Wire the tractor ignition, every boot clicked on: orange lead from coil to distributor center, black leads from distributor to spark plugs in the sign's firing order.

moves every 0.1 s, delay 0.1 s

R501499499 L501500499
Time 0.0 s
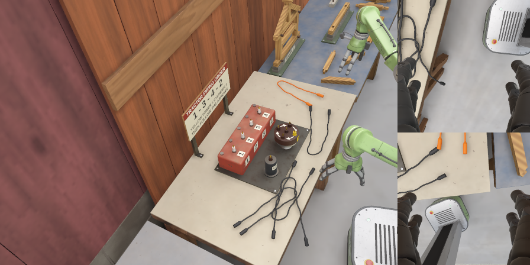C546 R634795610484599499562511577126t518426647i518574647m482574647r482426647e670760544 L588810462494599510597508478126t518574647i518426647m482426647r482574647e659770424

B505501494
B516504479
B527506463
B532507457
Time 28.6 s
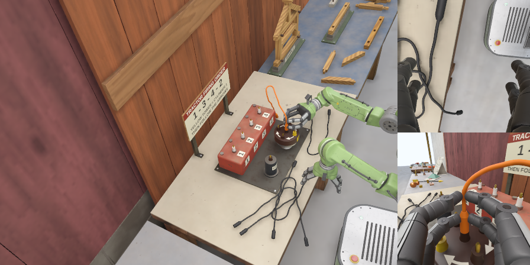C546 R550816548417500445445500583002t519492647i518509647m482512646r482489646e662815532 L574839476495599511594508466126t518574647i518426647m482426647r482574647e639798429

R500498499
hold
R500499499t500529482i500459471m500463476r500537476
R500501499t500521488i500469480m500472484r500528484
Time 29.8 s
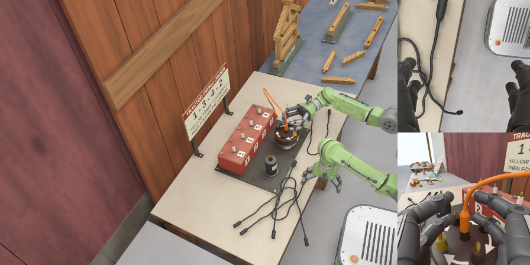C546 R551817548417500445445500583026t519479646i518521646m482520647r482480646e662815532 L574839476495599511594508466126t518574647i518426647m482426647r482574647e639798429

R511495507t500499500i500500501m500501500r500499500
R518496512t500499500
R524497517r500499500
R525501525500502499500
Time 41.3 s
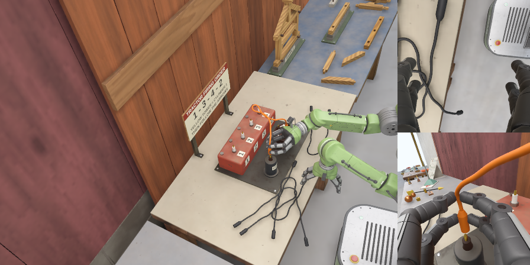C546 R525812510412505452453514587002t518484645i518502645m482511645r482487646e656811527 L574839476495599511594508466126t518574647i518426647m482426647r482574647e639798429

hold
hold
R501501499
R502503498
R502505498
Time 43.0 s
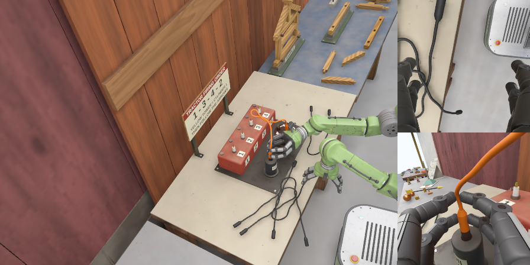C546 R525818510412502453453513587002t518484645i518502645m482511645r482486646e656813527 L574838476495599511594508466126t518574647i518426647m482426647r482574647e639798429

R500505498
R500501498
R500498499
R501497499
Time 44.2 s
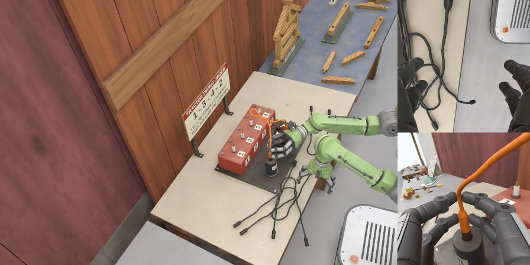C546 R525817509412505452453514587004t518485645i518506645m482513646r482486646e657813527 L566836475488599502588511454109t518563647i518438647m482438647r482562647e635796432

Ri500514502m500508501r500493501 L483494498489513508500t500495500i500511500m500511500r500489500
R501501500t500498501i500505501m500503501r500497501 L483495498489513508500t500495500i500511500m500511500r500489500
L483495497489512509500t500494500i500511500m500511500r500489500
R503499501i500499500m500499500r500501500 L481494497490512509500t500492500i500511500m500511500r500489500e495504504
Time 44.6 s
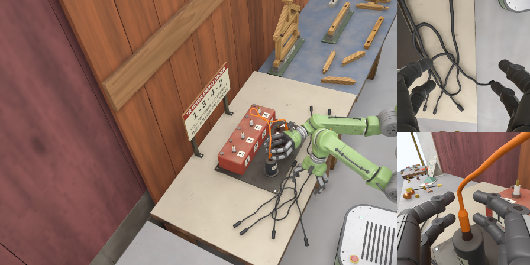C546 R525818509412505452453514587025t518480647i518521647m482521647r482479647e656813527 L557834473475596489576512436089t518555647i518451647m482451647r482549647e631795434

R505496502i500499500 L480494496489512508500t500491500i500511500m500511500r500489500e494504504
R508494504 L479494495489512508500t500491500i500512500m500512500r500488500e495502504
R512493506t500499500i500501500m500501500r500499500 L476493495489512509500t500491500i500512500m500512500r500488500e495502504
R520496511 L474492494489512508500t500492500i500512500m500512500r500488500
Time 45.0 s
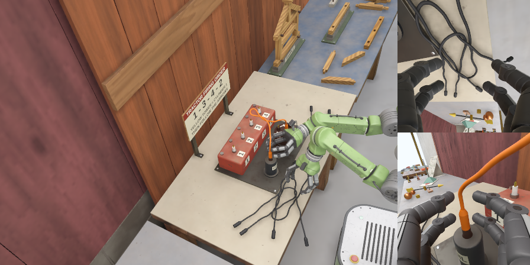C546 R528817511412505452453514587024t518480647i518520647m482520647r482480647e658813527 L547831472461590481561510421064t518544647i518464647m482464647r482536647e629796436

R526496515 L472492493488512508500t500490500i500513500m500513500r500487500
R527499512503499498500 L469490492488512508500t500488500i500506500m500506500r500494500
R524501507506497496500 L467489491488512508500t500488500i500506500m500506500r500494500
R516502499510495494500 L464487490488512508500t500487500
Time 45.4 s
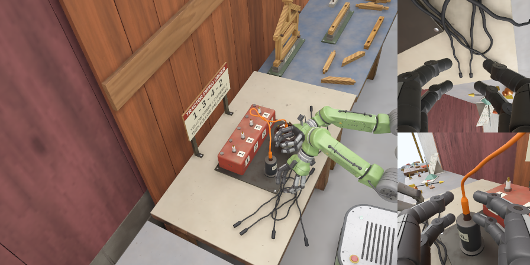C546 R539816515413508452453512587026t518479647i518521647m482521647r482479647e667813526 L533827469446580474544501410039t518531647i518476647m482476647r482524647e626797439

R509505491513494491500 L460486488488512507500t500494498i500513497m500513497r500487497
R506507487514494489500 L458485486487512507500t500498500i500501500m500501500r500499500
R506507486515494489500 L458484486487511507500t500498500
R507508485515494490500 L461484486487511506500i500495501m500495501r500505501
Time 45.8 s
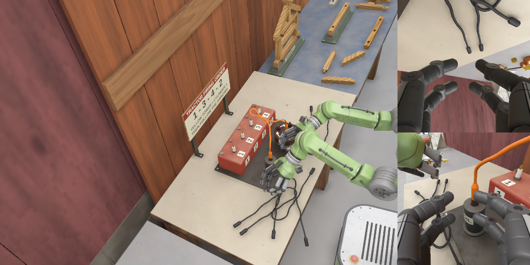C546 R543819512420530448447503584026t518479647i518521647m482521647r482479647e668810525 L515820464433568471528487405025t518523646i518483646m482483646r482517646e620798442

R507509484515494490500 L464483485486511506500
R506509484515494490500 L468484486486511506500
R506509484515495490500 L471486487486511506500
R507510485516495490500 L476488488486511506500
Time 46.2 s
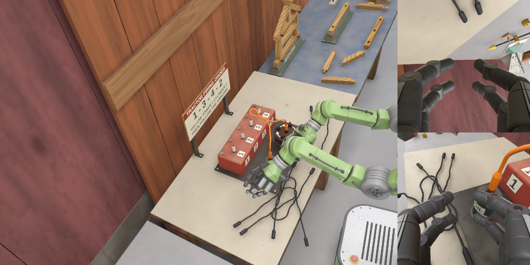C546 R545824505431554451439494579026t518479647i518521647m482521647r482479647e664807526 L498813459423556470514469406026t518521647i518479647m482479647r482521647e613798444

R507511488516495490500 L480489489487511506500
R507510491516496490500 L485491491487512506500e502502495
R507510493516496490500e484494496 L488492493487511506500e505502495
R507509497516496490500 L491494494487510506500e505503495
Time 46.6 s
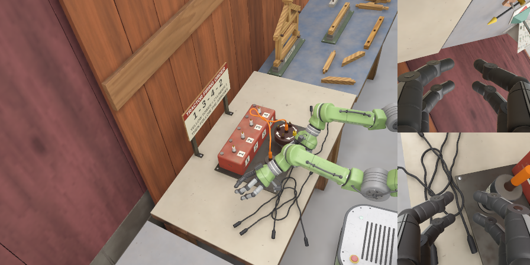C546 R548830500444574463433486573026t518479647i518521647m482521647r482479647e659803525 L489808455413543474502451413026t518521647i518479647m482479647r482521647e612799442

R507509501516496490500e490497497 L493495495486510504500e505503496
R506507504516496490500e491498497 L496496497474513497500e503497497
R506508507516496490500 L500498499460517490500
R504506509516495490500 L502499500453518487500
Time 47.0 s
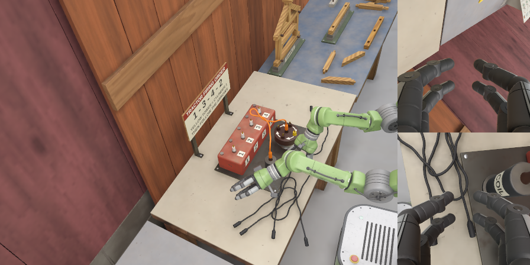C546 R551834501458589479426480564026t518479647i518521647m482521647r482479647e652801523 L486807453409535478487425435026t518521647i518479647m482479647r482521647e614799441

R504506510516495490500 L501499500452518487500
R504506511515495490500 L501500500451518487500
R503507510515495491500 L501499500451518487500
R502509509513496492500 L502499500452518487500
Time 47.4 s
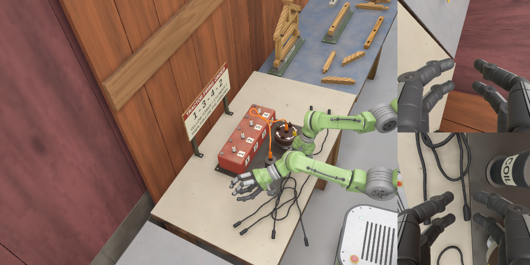C546 R553838507474597498418479553026t518479647i518521647m482521647r482479647e644797520 L486807453409534478463408509026t518521647i518479647m482479647r482521647e615795440

R501510508511497494500 L502499500452519487500e501496500
R501506505506498497500 L501499500452519487500e500501500
R501501501502500499500 L501499500452518487500
Re499496500 L501498500451518487500e499500501
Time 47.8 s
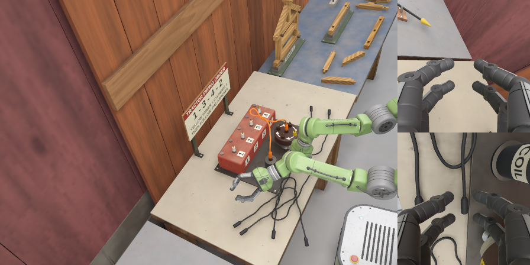C546 R553841509482598510414479547026t518479647i518521647m482521647r482479647e639796518 L486807453408534479463448577026t518521647i518479647m482479647r482521647e615793440

L502499501455517488500e499504501
L502499501472510492500
L501499500
L501499500499501500500
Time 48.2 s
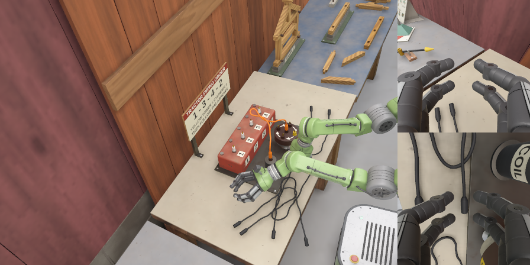C546 R553841509482598510415479548026t518479647i518521647m482521647r482479647e639795518 L486807453409534478476500597026t518521647i518479647m482479647r482521647e615793440

L501499500
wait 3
R501500501
L502498501
hold
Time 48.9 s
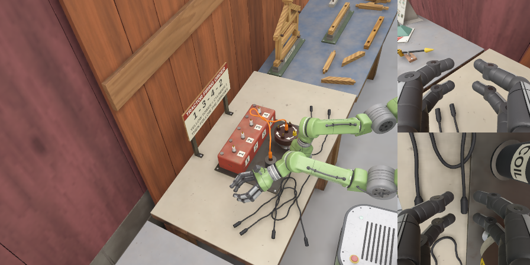C546 R553841509482598510415479548026t518479647i518521647m482521647r482479647e639795518 L486807453409534478477500597026t518521647i518479647m482479647r482521647e615792440

R502499500
hold
hold
R498503503494499496500 L502500489499499503500
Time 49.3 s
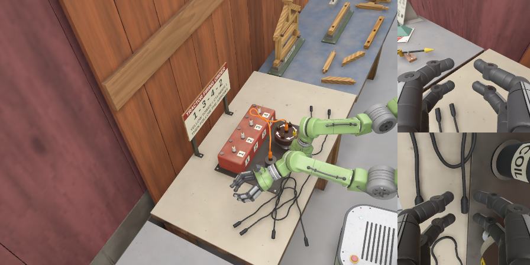C546 R554841509482598510415479548026t518479647i518521647m482521647r482479647e639795518 L486807453409534478477500597026t518521647i518479647m482479647r482521647e615792440

R495507505489498492500 L501501478499499508500
R494507506487498491500 L497503476498499513500
R495508505488498492500 L493505477497499516500
R497511503492499496500 L492506478496502518500
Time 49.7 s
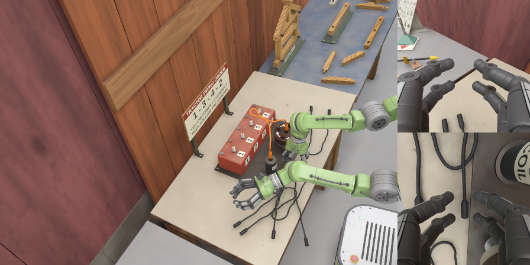C546 R552844511492600494412496548026t518479647i518521647m482521647r482479647e634793521 L484807445405521476476498597026t518521647i518479647m482479647r482521647e618796438

R499514500497500499500 L494506479495505517500
R501511499 L497504479494509515500
R502507498 L499503479494512513500
R506503497 L503503479494515508500
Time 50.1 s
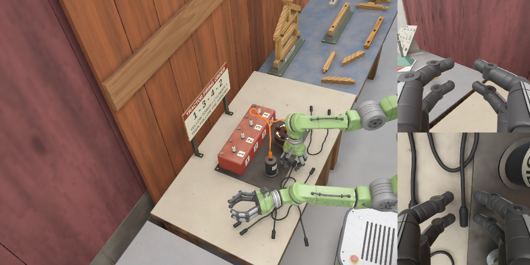C546 R551849511495599489412500547026t518479647i518521647m482521647r482479647e631793522 L481809436401496486486500599026t518521647i518479647m482479647r482521647e619807436

R511501495 L507501480494516504500
R513500495 L511499482495517500500
R513500495 L514497484495517496500
R509504497 L516496486494516493500
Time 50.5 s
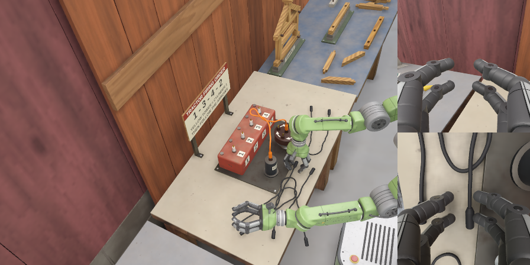C546 R555850509494599490412500547026t518479647i518521647m482521647r482479647e635795522 L484810427401492511510507599026t518521647i518479647m482479647r482521647e622813433

R504507499 L517495488495514490500
R501505500 L517495490496512487500
L517494492496510484500
L516494493497508483500
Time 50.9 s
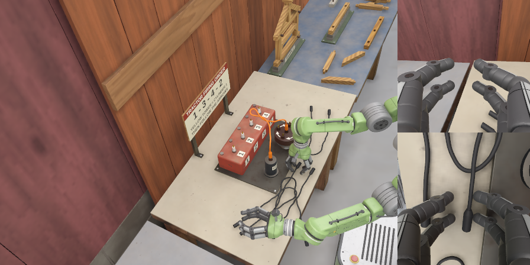C546 R556852508495599490412500547026t518479647i518521647m482521647r482479647e636796521 L491809422405510530531511594026t518521647i518479647m482479647r482521647e622807431

L515494494497506483500
L514494495498505482500
L512495496498504482500
L510495497499503483500
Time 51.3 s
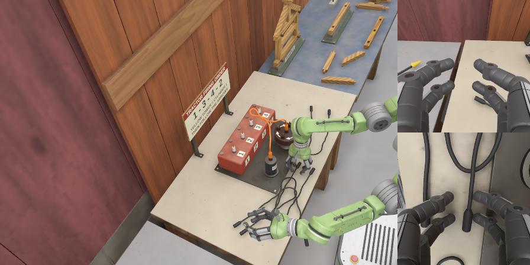C546 R556852508495599489412500547026t518479647i518521647m482521647r482479647e636796522 L497807419414535537541506591026t518521647i518479647m482479647r482521647e620799429

L509496498499503486500
L506497499499502492500
hold
L501499501500500499500
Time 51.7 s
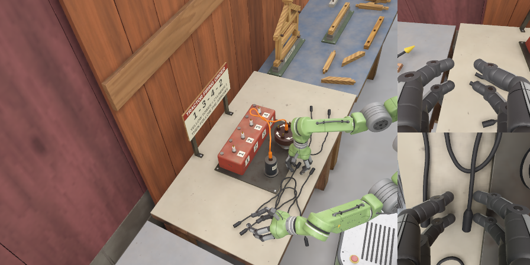C546 R556852508495599490412500547026t518479647i518521647m482521647r482479647e636796522 L500807418422550539545500589026t518521647i518479647m482479647r482521647e616794427

hold
hold
R500500501500503500500t500502500i500498500m500497500r500502500
R498501502500506499500t500505498i500494498m500494498r500506498
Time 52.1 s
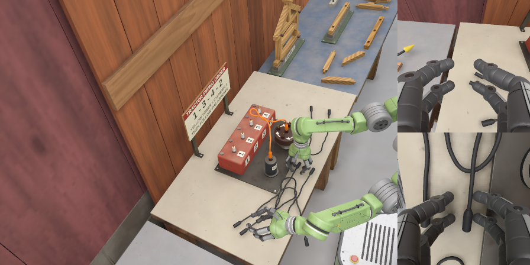C546 R556852508494599490412500548026t518479647i518521647m482521647r482479647e636796522 L500807418423550539545500589026t518521647i518479647m482479647r482521647e616794427

R499501502500505499500t500508497i500489496m500489496r500512496
R501500501t500512496i500484494m500484494r500517494
Ri500487495m500486495r500514495
Rt500507498i500490497m500488496r500512496
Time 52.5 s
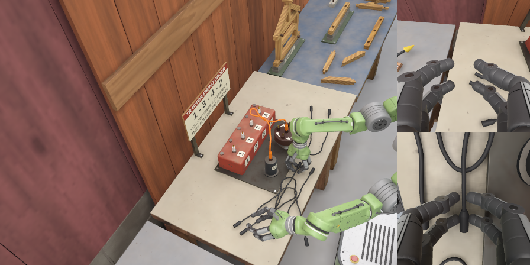C546 R555853508495599490415501553004t518489644i518510643m482513644r482487645e635795522 L500807418423550539545500589026t518521647i518479647m482479647r482521647e616794427

Rm500487496r500513496
Rt500505498i500491497r500514495
Rt500506498m500487495
Ri500491497
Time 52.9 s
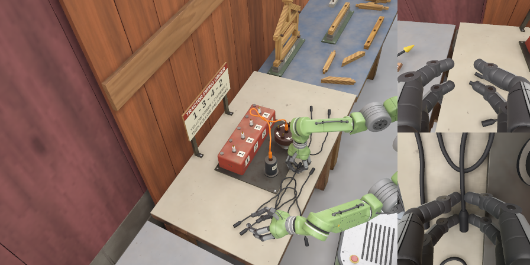C546 R555852508495599490415501553003t518490644i518509643m482513645r482487645e635795522 L500807418423550539545500589026t518521647i518479647m482479647r482521647e616794427

Rt500507498m500486495
Ri500490496r500515494
R500498500499500501500t500510496i500486494m500482493r500519492
R498488497497501503500t500519490i500474485m500470483r500531483
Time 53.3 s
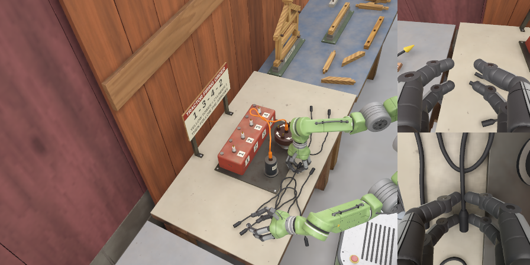C546 R555852508495599490415501553003t518490645i518509644m482513645r482487645e635795522 L500807418423550539545500589026t518521647i518479647m482479647r482521647e616794427

R495476494494502504500t500524486i500468479m500464477r500537477
R492466491491503506500i500467479m500463477r500538477
R490459489489504507500
R488455489488504508500i500467478
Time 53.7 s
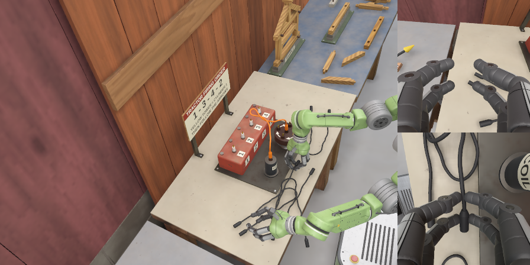C546 R552841505486597480417500556002t518491645i518509644m482512645r482488645e636793522 L500807418423550539545500589026t518521647i518479647m482479647r482521647e616794427

R487453490488504508500t500524486m500463476r500537476
R487452490487505508500
R487451491487505509500
R487451493488505509500e497493504
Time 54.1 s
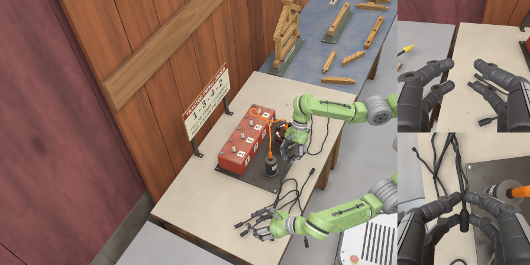C546 R545820500472589464421500562002t518491645i518509644m482512645r482488645e636788524 L500807418423550539545500589026t518521647i518479647m482479647r482521647e616794427

R487451494488505509500e496494503
R487451495488505510500e496493503
R486450496488505510500e496492503
R487451496489505510500e495493503
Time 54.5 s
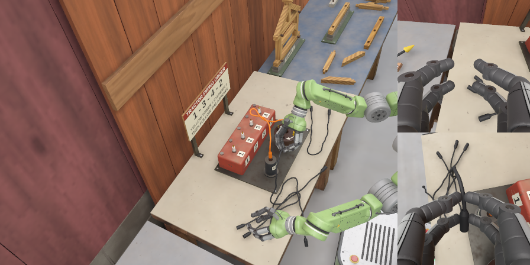C546 R538798497457577453426500568002t518491645i518509644m482512645r482488645e635785525 L500807418423550539545500589026t518521647i518479647m482479647r482521647e615794427

R486452497490506511500e495494502
R486451497490506511500e494494501
R486452498491506511500e492494501 Le499500500
R485452498491507511500e491494500 Le500499500
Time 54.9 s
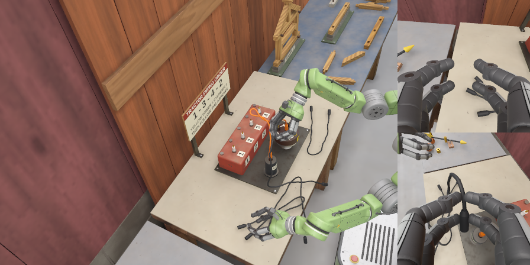C546 R531776495441561447432499574002t518491645i518509644m482512645r482488645e632781526 L500807418423550539545500589026t518521647i518479647m482479647r482521647e615794427

R485451498491507511500
R485452499491507511500
R485452500491507511500
R485452501491507512500
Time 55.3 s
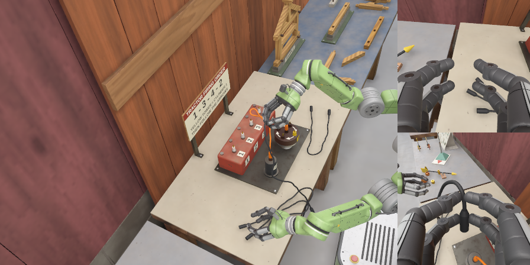C546 R523755495427544448441498581002t518491645i518509644m482512645r482488645e628778526 L500807418423550539545500589026t518521647i518479647m482479647r482521647e616794427

R485453501492507512500
R486457502492506510500
R488463502493505508500
R491471502494504507500
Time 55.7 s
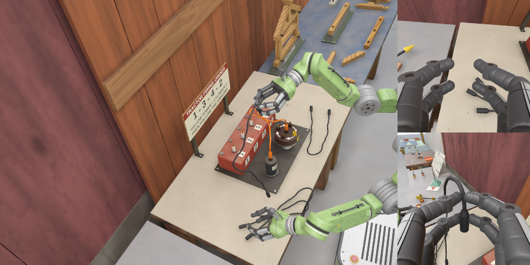C546 R515735495417526451449499586002t518491645i518509644m482512645r482488645e623773525 L500807418423550539545500589026t518521647i518479647m482479647r482521647e616794427

R494478502496503506500
R498487502498502504500
hold
hold
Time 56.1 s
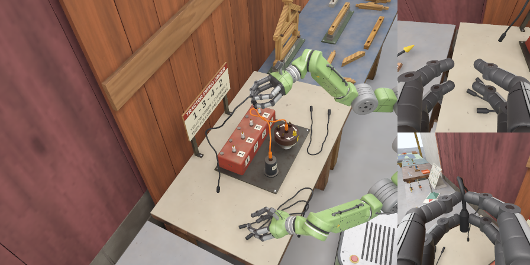C546 R512727496414518453452500588002t518491645i518509644m482512645r482488645e620771525 L500807418423550539545500589026t518521647i518479647m482479647r482521647e616794427

hold
hold
R501499501
hold
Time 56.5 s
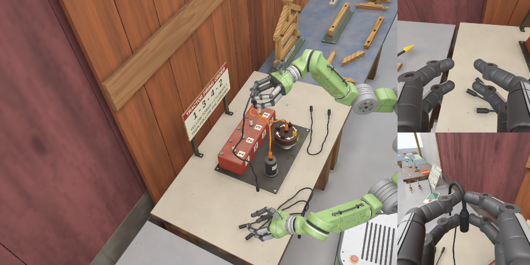C546 R512727496413518453452500588002t518491645i518509644m482512645r482488645e620771525 L500807418423550539545500589026t518521647i518479647m482479647r482521647e616794427

hold
hold
hold
R502499500499500500500
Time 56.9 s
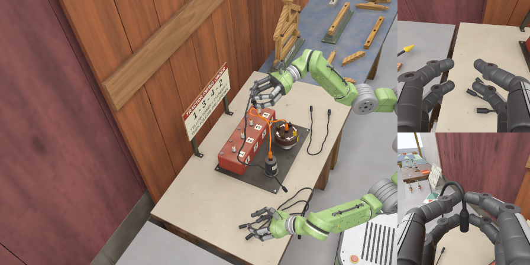C546 R512727496413518453452500588002t518491645i518509644m482512645r482488645e620771525 L500807418423550539545500589026t518521647i518479647m482479647r482521647e616794427

hold
hold
hold
hold
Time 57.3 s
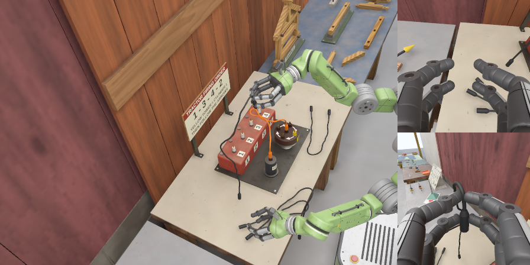C546 R512727496414517453452500588002t518491645i518509644m482512645r482488645e620771525 L500807418423550539545500589026t518521647i518479647m482479647r482521647e616794427

hold
hold
hold
hold
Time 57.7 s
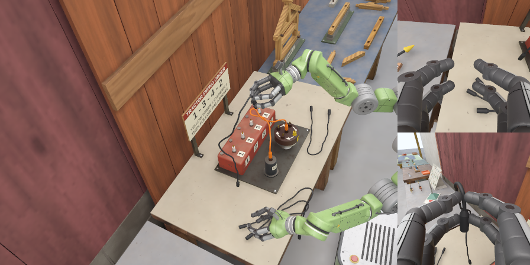C546 R512727496414517453452500588002t518491645i518509644m482512645r482488645e620771525 L500807418423550539545500589026t518521647i518479647m482479647r482521647e616794427

hold
hold
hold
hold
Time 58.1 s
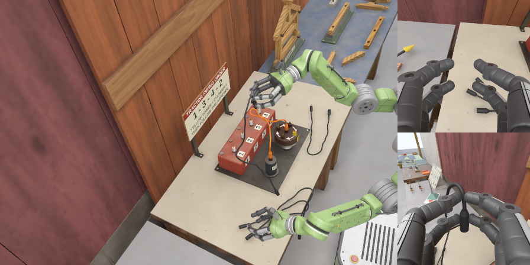C546 R512727496414517453452500588002t518491645i518509644m482512645r482488645e620771525 L500807418423550539545500589026t518521647i518479647m482479647r482521647e616794427

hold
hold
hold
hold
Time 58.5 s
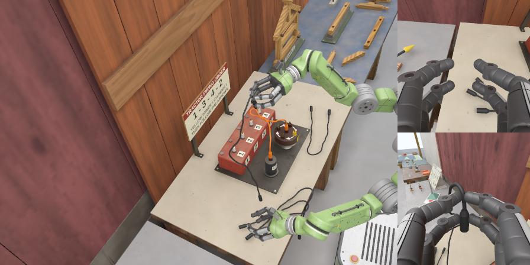C546 R512727496414517453452500588002t518491645i518509644m482512645r482488645e620771525 L500807418423550539545500589026t518521647i518479647m482479647r482521647e616794427

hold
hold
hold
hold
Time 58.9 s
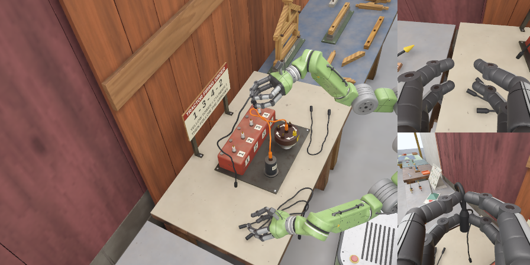C546 R512727496414517453452500588002t518491645i518509644m482512645r482488645e620771525 L500807418423550539545500589026t518521647i518479647m482479647r482521647e616794427

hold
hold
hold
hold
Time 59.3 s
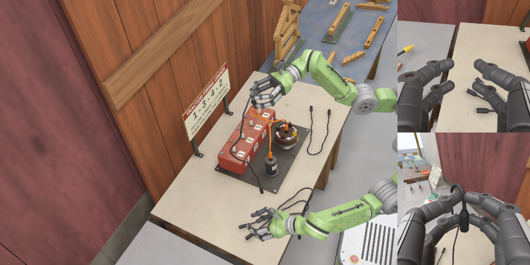C546 R512727496414517453452500588002t518491645i518509644m482512645r482488645e620771525 L500807418423550539545500589026t518521647i518479647m482479647r482521647e616794427

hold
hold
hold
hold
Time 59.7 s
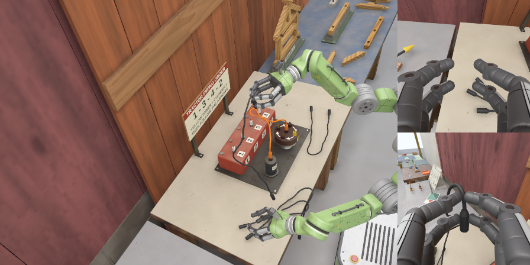C546 R512727496414517453452500588002t518491645i518509644m482512645r482488645e620771525 L500807418423550539545500589026t518521647i518479647m482479647r482521647e616794427

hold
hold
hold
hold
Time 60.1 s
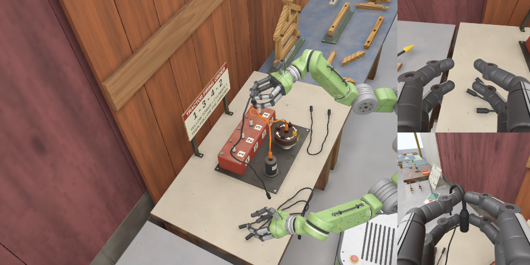C546 R512727496414517453452500588002t518491645i518509644m482512645r482488645e620771525 L500807418423550539545500589026t518521647i518479647m482479647r482521647e616794427

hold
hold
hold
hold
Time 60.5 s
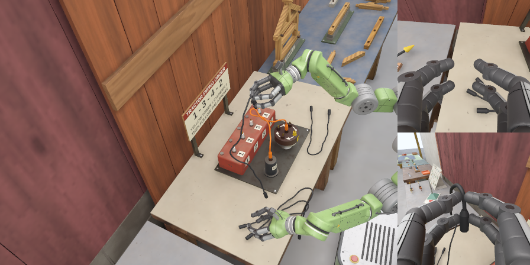C546 R512727496414517453452500588002t518491645i518509644m482512645r482488645e620771525 L500807418423550539545500589026t518521647i518479647m482479647r482521647e616794427

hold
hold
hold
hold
